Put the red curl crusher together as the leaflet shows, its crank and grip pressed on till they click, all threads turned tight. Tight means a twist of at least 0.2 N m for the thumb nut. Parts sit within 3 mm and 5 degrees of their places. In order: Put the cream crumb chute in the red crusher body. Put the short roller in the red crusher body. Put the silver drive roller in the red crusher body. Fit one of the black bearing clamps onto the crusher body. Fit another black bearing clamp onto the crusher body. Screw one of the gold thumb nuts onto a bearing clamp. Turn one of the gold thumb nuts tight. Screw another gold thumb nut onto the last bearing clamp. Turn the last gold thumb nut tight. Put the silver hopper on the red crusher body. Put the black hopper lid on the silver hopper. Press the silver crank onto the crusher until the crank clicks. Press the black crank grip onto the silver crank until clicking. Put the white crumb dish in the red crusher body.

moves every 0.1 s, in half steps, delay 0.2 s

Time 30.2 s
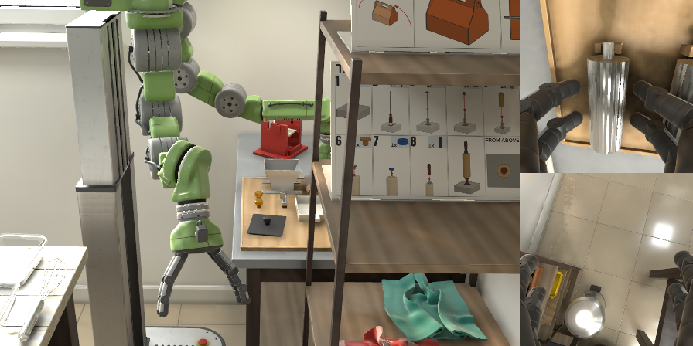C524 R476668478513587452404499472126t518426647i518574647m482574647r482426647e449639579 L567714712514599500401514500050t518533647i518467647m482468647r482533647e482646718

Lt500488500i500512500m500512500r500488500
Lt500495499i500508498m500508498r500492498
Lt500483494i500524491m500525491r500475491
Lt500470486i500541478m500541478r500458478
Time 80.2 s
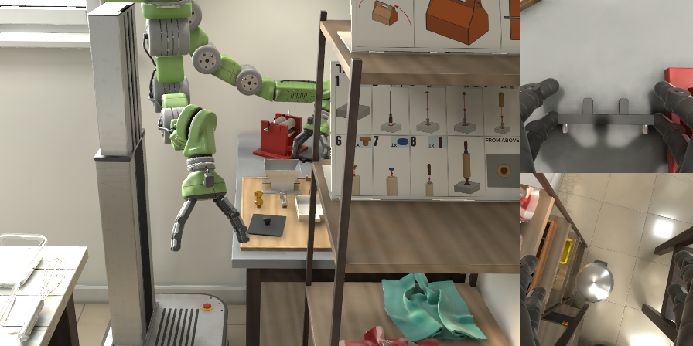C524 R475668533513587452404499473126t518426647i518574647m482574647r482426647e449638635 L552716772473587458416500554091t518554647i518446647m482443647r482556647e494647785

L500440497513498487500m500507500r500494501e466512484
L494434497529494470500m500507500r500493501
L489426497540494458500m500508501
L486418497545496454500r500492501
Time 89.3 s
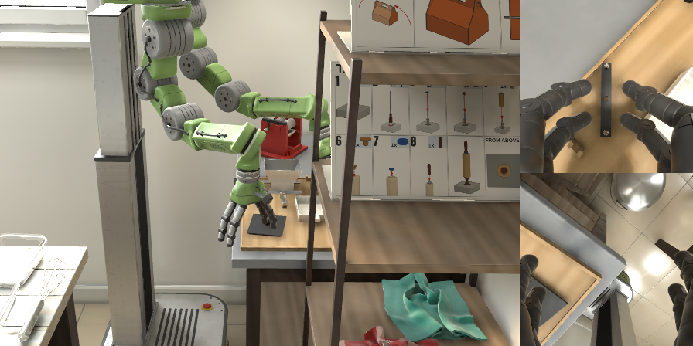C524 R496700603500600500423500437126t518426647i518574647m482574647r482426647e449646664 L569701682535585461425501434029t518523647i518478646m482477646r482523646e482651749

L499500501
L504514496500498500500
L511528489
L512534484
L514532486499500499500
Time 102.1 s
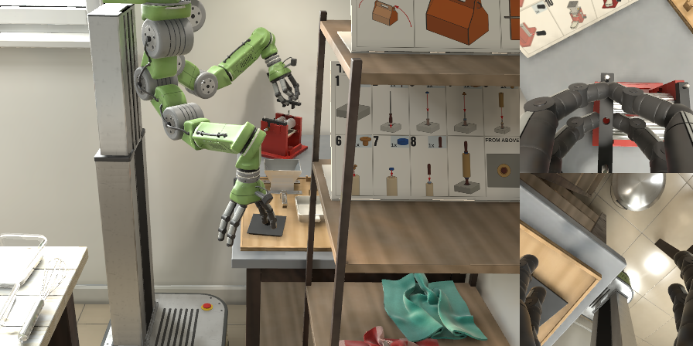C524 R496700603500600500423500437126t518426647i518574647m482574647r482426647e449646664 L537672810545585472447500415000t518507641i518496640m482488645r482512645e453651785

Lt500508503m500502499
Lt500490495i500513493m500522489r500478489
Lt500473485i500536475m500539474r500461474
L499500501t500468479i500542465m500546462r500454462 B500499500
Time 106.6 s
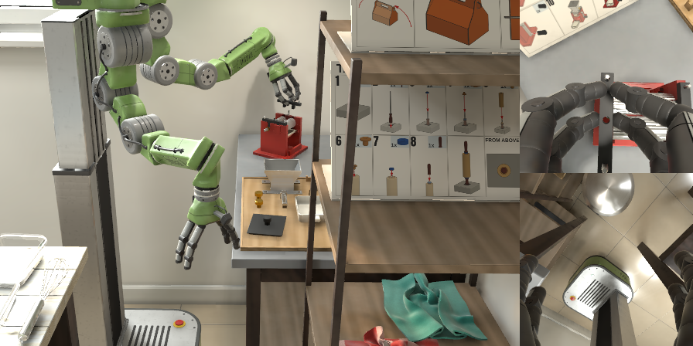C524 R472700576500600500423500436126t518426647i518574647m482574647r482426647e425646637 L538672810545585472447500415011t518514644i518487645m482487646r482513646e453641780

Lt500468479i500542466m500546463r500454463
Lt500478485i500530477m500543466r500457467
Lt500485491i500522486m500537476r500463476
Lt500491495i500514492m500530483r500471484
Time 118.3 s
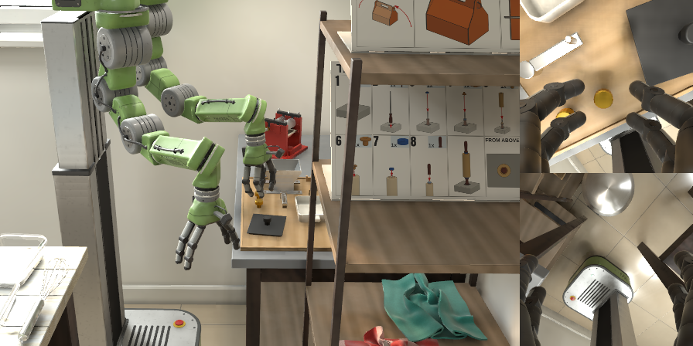C524 R472700575500600500423500436126t518426647i518574647m482574647r482426647e425645637 L507705674512599493450500414042t518529646i518471647m482471647r482529647e440650728

L508540500
L503524500
hold
hold
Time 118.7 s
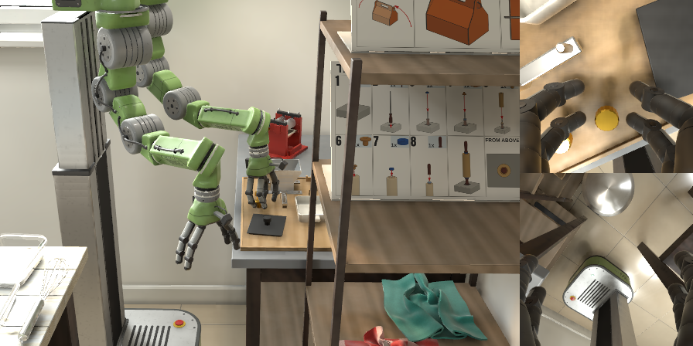C524 R472700575500600500423500436126t518426647i518574647m482574647r482426647e425645637 L509714674512599493450500413042t518529646i518471647m482471647r482529647e442652727

hold
hold
hold
hold
L499500504
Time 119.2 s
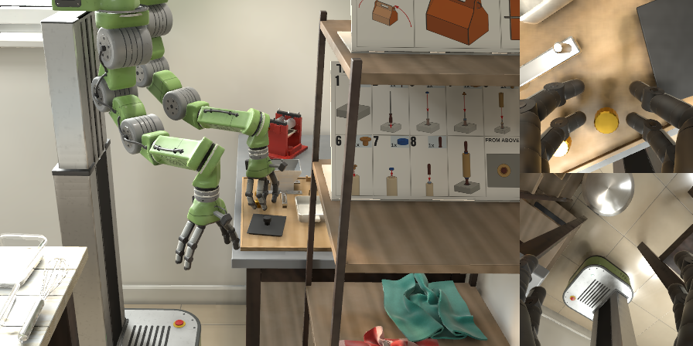C524 R472700575500600500423500436126t518426647i518574647m482574647r482426647e425645637 L509714674512599493450500414042t518529646i518471647m482471647r482529647e442652728

hold
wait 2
L497496500t500495500i500506500m500506500r500494500
L496494499t500489500i500512500m500511500r500489500
Lt500488500i500512500m500512500r500488500
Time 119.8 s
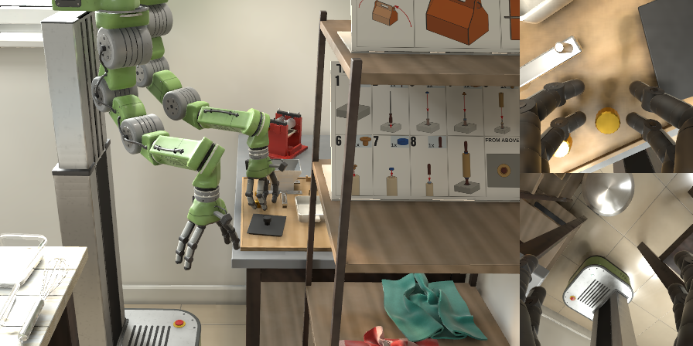C524 R472700575500600500423500436126t518426647i518574647m482574647r482426647e425645637 L509714674512599493450500414042t518529646i518471647m482471647r482529647e442652728

Lt500497500i500505499m500505499r500495499
Lt500495498i500509497m500510497r500490497
Lt500493497i500513495m500515495r500486495
Lt500492497i500513495m500515494r500485494
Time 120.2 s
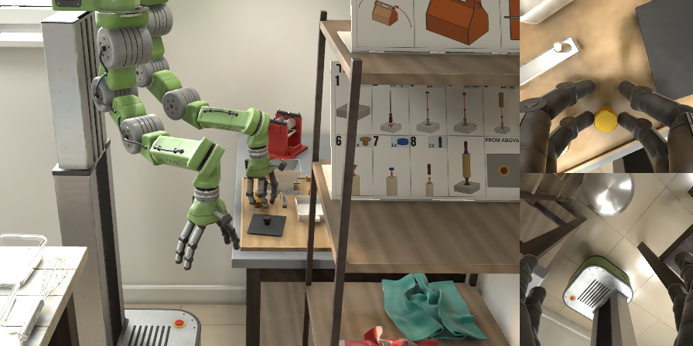C524 R472700575500600500423500436126t518426647i518574647m482574647r482426647e425645637 L509714674512599493450500414020t518519646i518482646m482480647r482520647e441652728

Li500507497
L497494503
L499474504r500486495
L502448507497498497500m500514495
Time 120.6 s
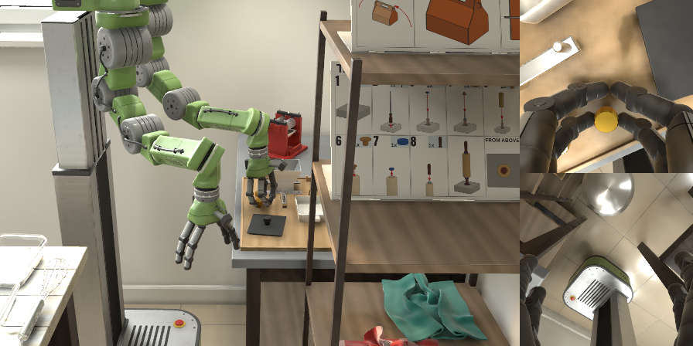C524 R472700575500600500423500436126t518426647i518574647m482574647r482426647e425645637 L509714674512599493450500414000t518511643i518495642m482482646r482519646e441652728

L510428527491490489500
L519422549486482483500
L526424565483476480500
L531428569484474479500
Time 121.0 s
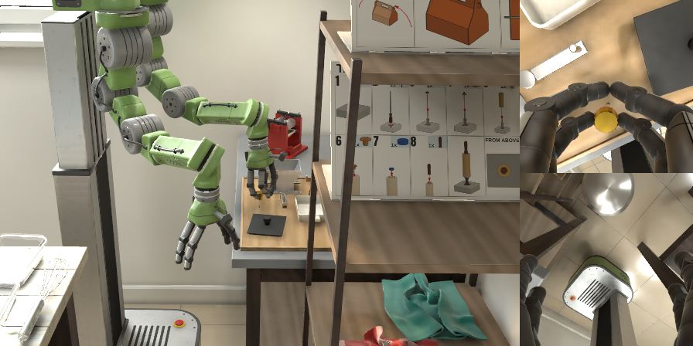C524 R472701575500600500423500436126t518426647i518574647m482574647r482426647e425645637 L510703677517598490454499411000t518510643i518495642m482482646r482519646e438650732

L532432570484470479500
L531436569484468482500
L531440569484468485500
L529444573486468486500
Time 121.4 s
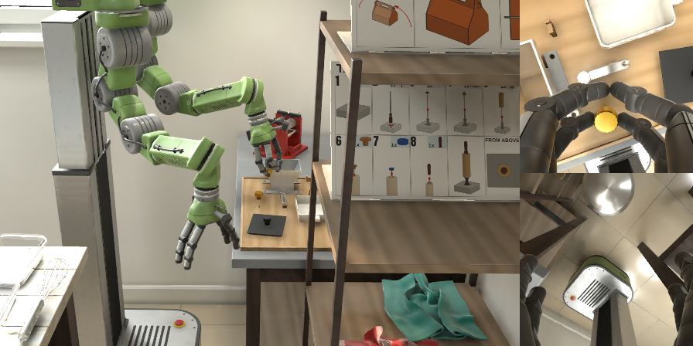C524 R472700576500600500423500436126t518426647i518574647m482574647r482426647e425645636 L517688691534592483471492405000t518510643i518495642m482482646r482519646e431650740

L529448579487466487500
L530450584487464487500
L528458594490464490500
L526468603493464493500
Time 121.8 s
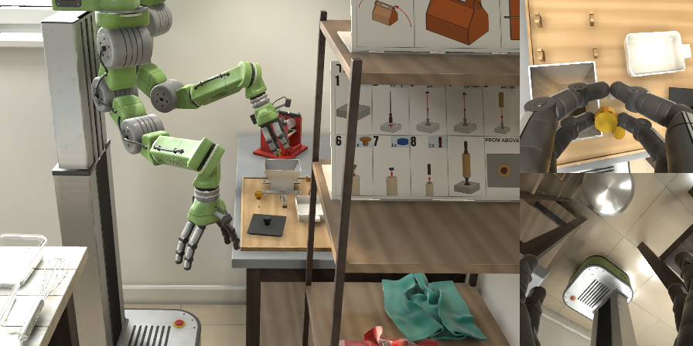C524 R472700575500600500423500436126t518426647i518574647m482574647r482426647e425645636 L524677706546587482493484402000t518510643i518495642m482482646r482519646e428650744

L521476607496464496500
L516482610497464500500
L512484612500466506500
L506486612502468510500
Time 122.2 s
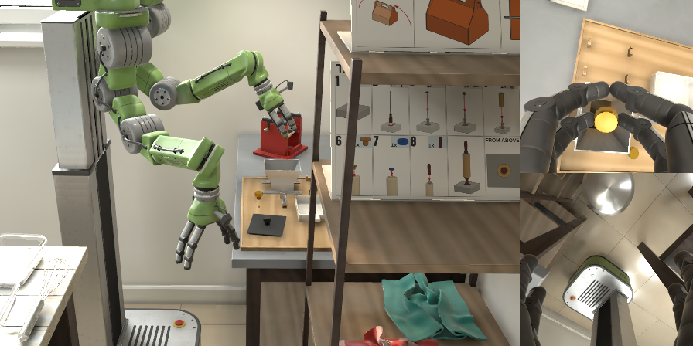C524 R472700576500600500423500436126t518426647i518574647m482574647r482426647e425645636 L530671727553584490517478404000t518510643i518495642m482482646r482519646e428648747

L499490610503470514500
L493494613505472518500
L486500612503474523500
L481506612503476525500
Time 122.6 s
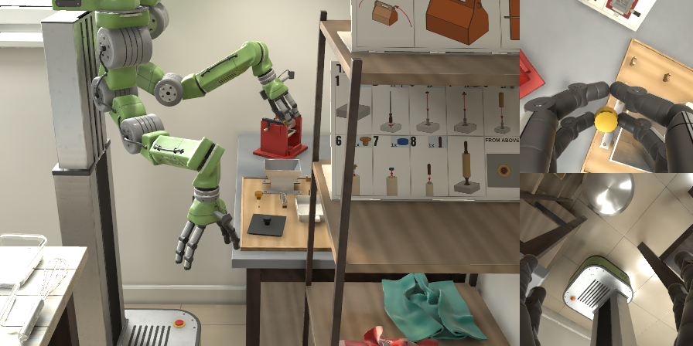C524 R472700576500600500423500436126t518426647i518574647m482574647r482426647e425645636 L532668750547588502540480410000t518510643i518495642m482482646r482519646e432644749

L478512609500478528500
L475516606499478530500
L476516599499480530500
L479514588498482525500
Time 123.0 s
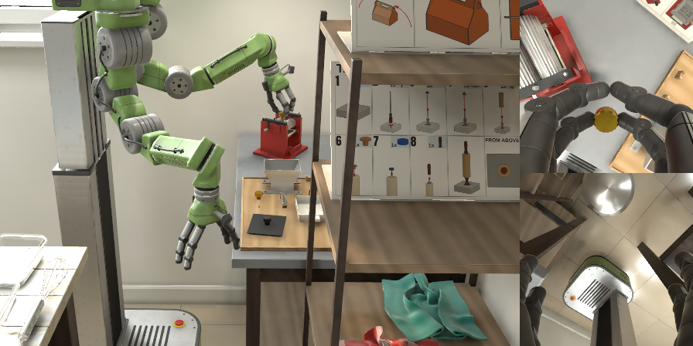C524 R472700576500600500423500436126t518426647i518574647m482574647r482426647e425645636 L528671773529595509556490418000t518510643i518495642m482482646r482519646e440638754

L483510567499486518500
L487506543499490513500
L490502521
hold
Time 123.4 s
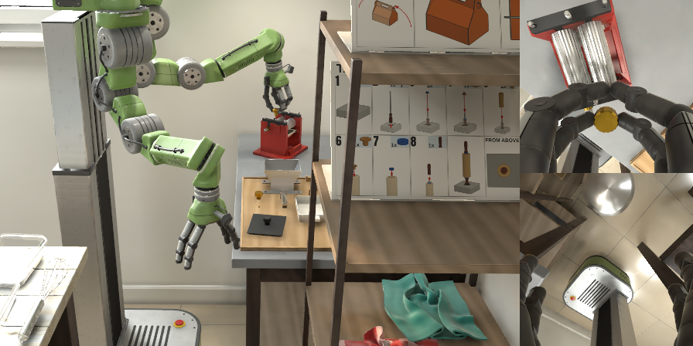C524 R472700576500600500423500436126t518426647i518574647m482574647r482426647e425645637 L524674789512599509567499425000t518510643i518495642m482482646r482519646e446634760

hold
L499498499
hold
hold
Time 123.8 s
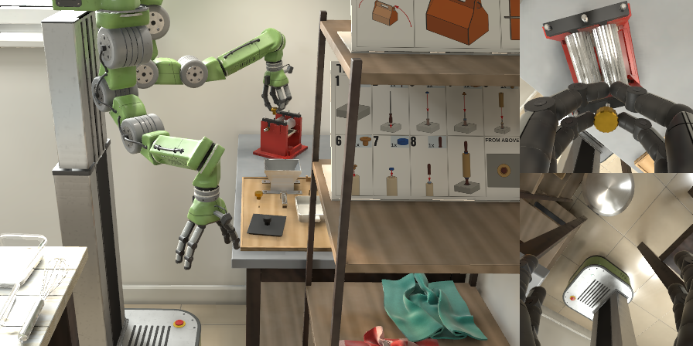C524 R472700576500600500423500436126t518426647i518574647m482574647r482426647e425645637 L523674791511599509568500426000t518510643i518495642m482482646r482519646e447633760

L499504499
L500508497497500500500
L500514497
L500516500
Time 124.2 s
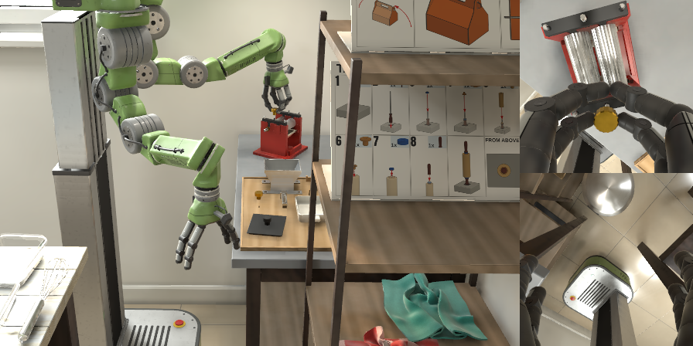C524 R472700576500600500423500436126t518426647i518574647m482574647r482426647e425645637 L523675791510599509567500426000t518510643i518495642m482482646r482519646e447634760

L497516500
L496514501
L497510500
hold
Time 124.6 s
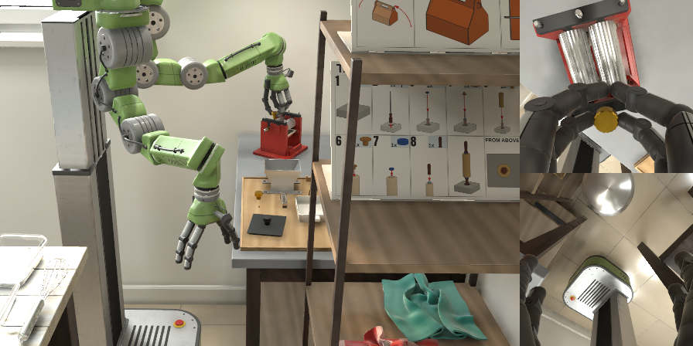C524 R472700576500600500423500436126t518426647i518574647m482574647r482426647e425645637 L523678791510599508567499426000t518510643i518495642m482482646r482519646e447635760

hold
hold
L501500496500546500500t500498499i500503499m500517493r500483493
L504500490500592500500t500493497i500509496m500524490r500476490
